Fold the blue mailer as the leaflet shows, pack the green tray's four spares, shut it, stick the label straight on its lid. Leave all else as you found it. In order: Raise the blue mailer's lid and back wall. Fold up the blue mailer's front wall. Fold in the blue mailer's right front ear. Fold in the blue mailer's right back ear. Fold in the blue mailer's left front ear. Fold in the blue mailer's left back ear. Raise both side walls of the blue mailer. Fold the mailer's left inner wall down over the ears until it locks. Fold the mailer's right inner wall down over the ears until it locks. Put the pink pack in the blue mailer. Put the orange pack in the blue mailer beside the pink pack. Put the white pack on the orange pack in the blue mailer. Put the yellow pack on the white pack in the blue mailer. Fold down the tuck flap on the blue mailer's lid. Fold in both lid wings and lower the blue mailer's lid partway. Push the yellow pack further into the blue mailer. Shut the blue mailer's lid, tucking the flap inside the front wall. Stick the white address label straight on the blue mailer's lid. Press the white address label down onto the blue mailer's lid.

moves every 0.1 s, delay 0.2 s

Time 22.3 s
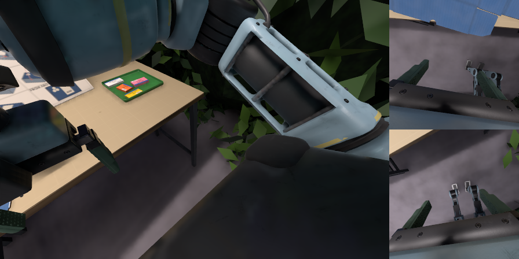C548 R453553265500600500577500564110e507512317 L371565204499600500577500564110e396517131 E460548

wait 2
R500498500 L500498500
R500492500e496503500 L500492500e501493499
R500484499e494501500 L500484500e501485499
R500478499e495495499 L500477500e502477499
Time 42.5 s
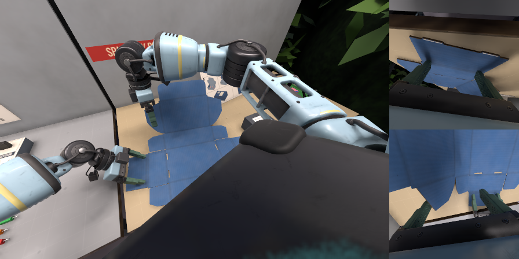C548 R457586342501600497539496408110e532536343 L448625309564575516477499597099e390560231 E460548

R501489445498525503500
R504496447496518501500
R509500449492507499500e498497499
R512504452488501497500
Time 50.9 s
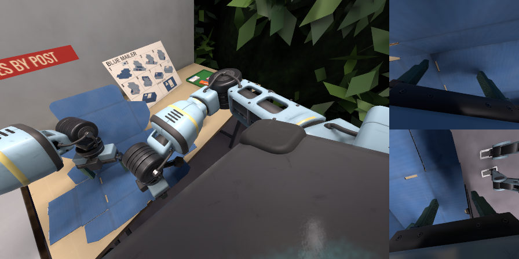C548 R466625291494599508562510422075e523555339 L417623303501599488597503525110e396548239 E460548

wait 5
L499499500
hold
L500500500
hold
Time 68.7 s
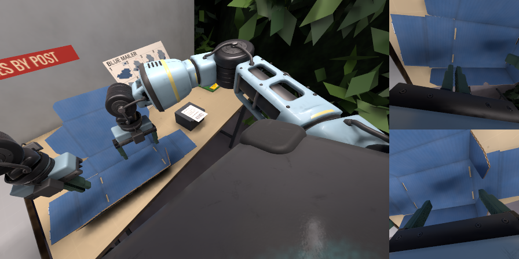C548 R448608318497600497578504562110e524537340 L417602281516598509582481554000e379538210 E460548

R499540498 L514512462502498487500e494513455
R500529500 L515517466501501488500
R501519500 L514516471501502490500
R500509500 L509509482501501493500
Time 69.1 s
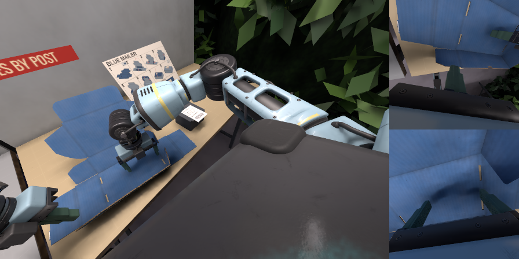C548 R447626316500600500578500562110e516545337 L421603263532593518572464559000e373541186 E460548

hold
L499501501
hold
hold
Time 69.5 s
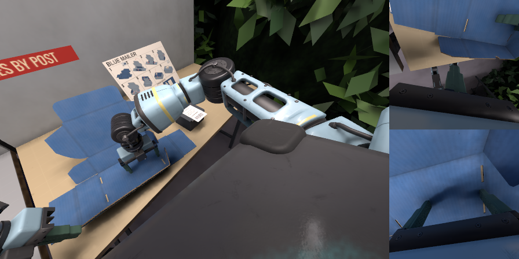C548 R447628316500600500578500562110e515547337 L424606257539590519570458558000e373545177 E460548

hold
L499501501
hold
L499501501
L499501501
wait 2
R500510500 L504516500
R500512500 L508530500
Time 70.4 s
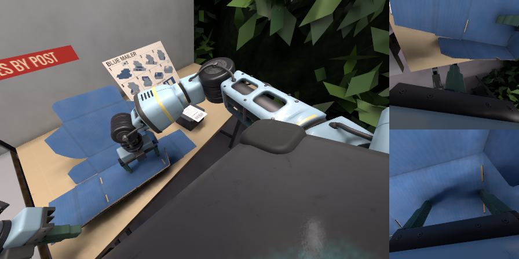C548 R447627316500600500578500562110e515547337 L424606257539590519570458558000e373545177 E460548

R500513500 L506532502501500499500
L501525507502500498500e500510506
L498523509502500497500e500508506
L496521510502500497500
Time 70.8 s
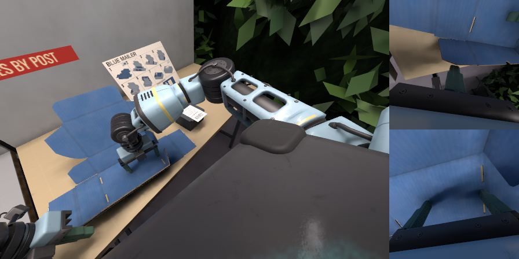C548 R446628316500600501578500562110e515547337 L426617258540590520570457557000e373550179 E460548

L490512509503500497500
L483502509503500497500
L480495511502500497500
L481493514502500497500
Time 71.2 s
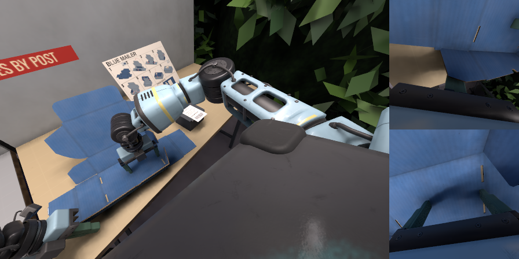C548 R446627316500600501578500562110e515547337 L424623261544587523568451555000e373553181 E460548

L485491519502500497500
L488491523503500497500
L493491525503500496500
L497492527503500496500
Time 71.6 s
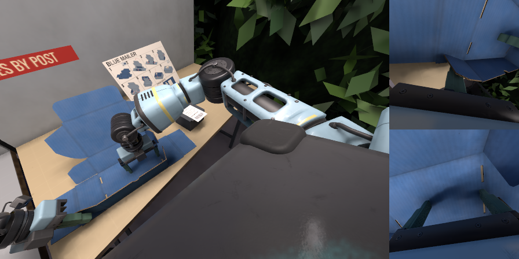C548 R446627316500600501578500562110e515547337 L416620269548584526565446553000e373554183 E460548

L503493527504500496500
L508495526504499496500e502501518
L513498523
L516499520
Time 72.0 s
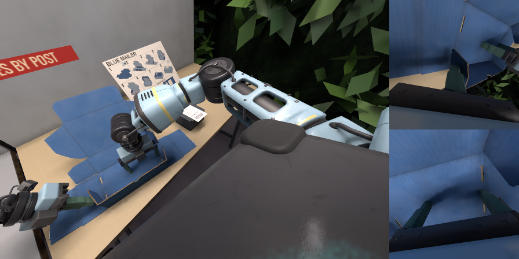C548 R446627316500600501578500562110e515547337 L417617279553580530562440551000e374555188 E460548

L519502515
L519503512
L518504507
L515504503
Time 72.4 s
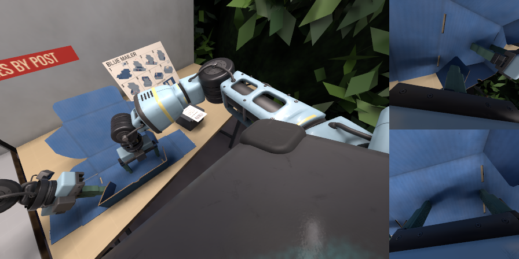C548 R446628316500600501578500562110e515548337 L425617286553579531561439550000e375556196 E460548

L510503502
L503502501
L491500500
L480497498
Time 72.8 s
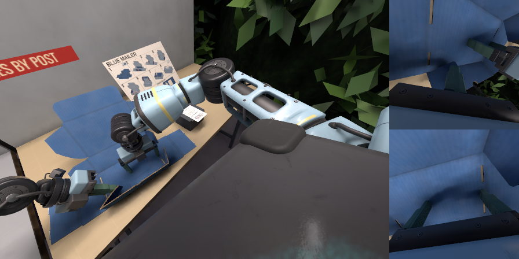C548 R446628316500600501578500562110e515547337 L430618287553579531561439550000e375556200 E460548

L474493493
L472489487
L468481481e495488473
L463475478500499502500e495482469
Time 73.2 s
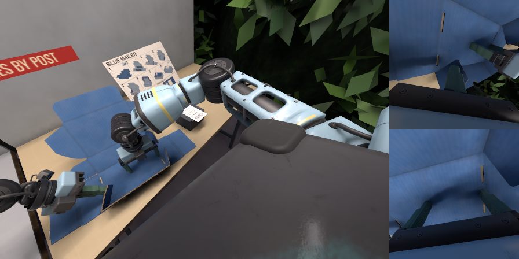C548 R446628316500600500578500562110e515547337 L422615285553579531561439550000e375556196 E460548

L452482486499498508500
L442496499498496512500
L444510516498496512500
L453521529499496510500
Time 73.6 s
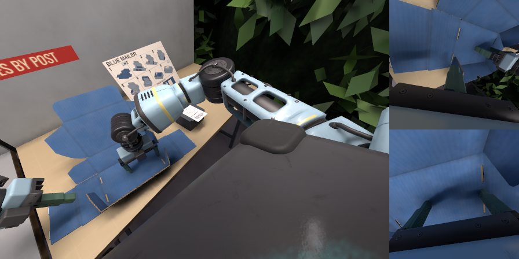C548 R446627316500600501578500562110e515547337 L401607278544584532565446553000e373549184 E460548

L461528539500497509500
L467531543500497508500e508510544
L475529543501497507500e510510544
L486524540502498505500
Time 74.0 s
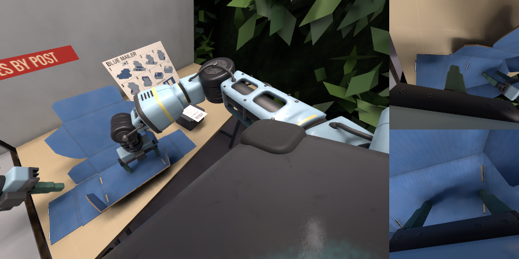C548 R446627316500600501578500562110e515547337 L385615290533588533569454556000e374552194 E460548

L502517533503499501500
L518509528504499498500
L524505515504500496500
L526502503504501495500
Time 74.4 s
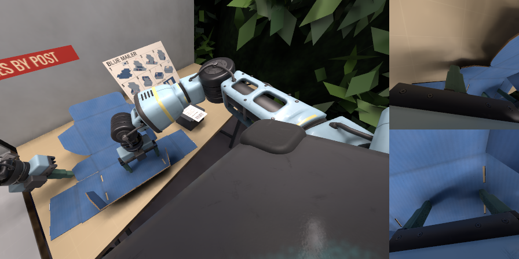C548 R447627317500600501579500562109e516547337 L380623303527589536569456557000e378556209 E460548

R499501502500500501500 L496501501499500501500
hold
R499501502
hold
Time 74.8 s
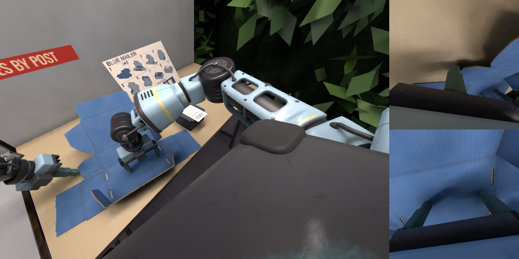C548 R447627316501600501578499562110e516547337 L382623305527588538568454557000e379557209 E460548

L501500500
hold
R500501500 L500501500
R500502500 L494500497
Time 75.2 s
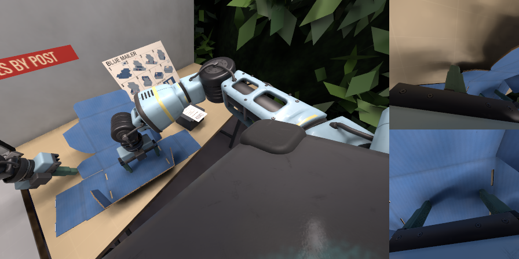C548 R447627316500600501578499562110e516547337 L382623305528588538568454557000e379557210 E460548

R500504500 L488499494
L486500493500499499500
R500505500 L488502495500499497500
R499505498 L492502499500498493500
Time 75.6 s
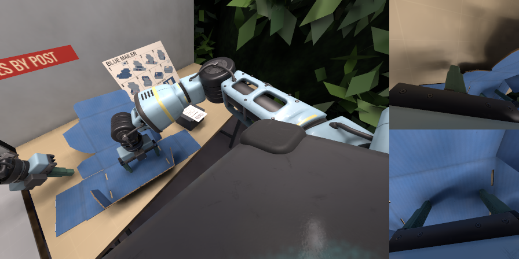C548 R447627316500600501578500562110e516547337 L378622303528588538568454557000e378557209 E460548

R497505495 L495502501500497490500
R495505491 L497502501501497489500
R493506489 L497502501501497489500
R493506489 L497502502500497488500
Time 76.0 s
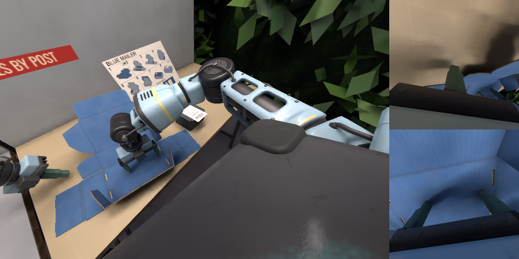C548 R446627315500600501578500562110e515547336 L375622303536585539561447559000e379559209 E460548

R495506489 L497502503500497488500
L497502503500496489500
L497502502501497490500
L498502501501498494500
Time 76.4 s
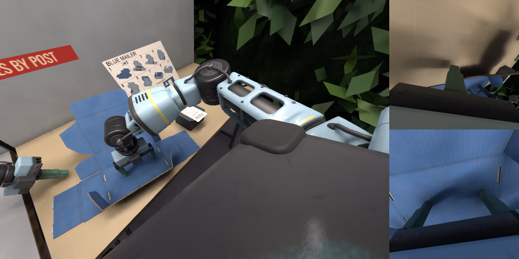C548 R443627312500600501578500562110e512548335 L374623303548577542548437561000e381564213 E460548

R500506498
hold
hold
hold
hold
